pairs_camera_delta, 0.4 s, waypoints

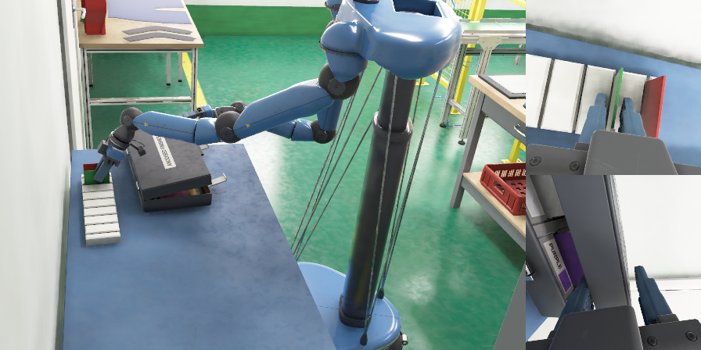R -299 -176 2265, -94 28 -20, -13 -82 -55, 52. L -531 1 2009, -54 79 29, -27 -50 82, 20. Base. Camera 1102, 8 -86 -50

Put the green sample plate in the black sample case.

R: position x=+0 y=+0 z=+0 rotation rx=+0.0 ry=-0.1 rz=+0.1 grip=-1 | L: position x=+0 y=+0 z=+0 grip=-6 | base forward=+0 left=+0 turn_left=+0.0
